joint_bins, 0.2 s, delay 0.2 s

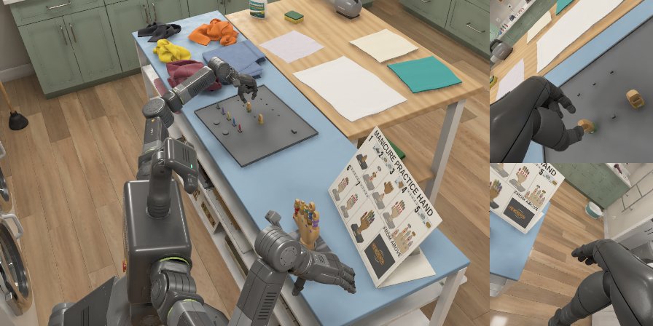R joints 157 69 -87 94 -83 108 -154, 412 -399 323, 0 0 -100, 100 0 0, 96, tips 15 -12 123, 21 106 124, 4 106 125, -13 107 122, -28 104 102. L joints 122 85 -93 64 88 -64 -6, 504 695 74, 7 3 -100, -96 -28 -7, 12, tips 15 -28 124, 15 -66 126, 7 -44 74, -10 -41 66, -22 -39 59. Torso joints 145. Base. Camera 146 -986 1296, 14 72 -68, 97 -24 -5

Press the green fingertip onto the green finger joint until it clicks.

128 128 128 128 128 128 128 255 128 128 128 128 128 128 128 128 128 128 128 128 128 128 128 123 130 127 130 131 134 128 32 128 128 128 128 128 128 128 128 128 128 128 128 128 128 128 128 128 128 128
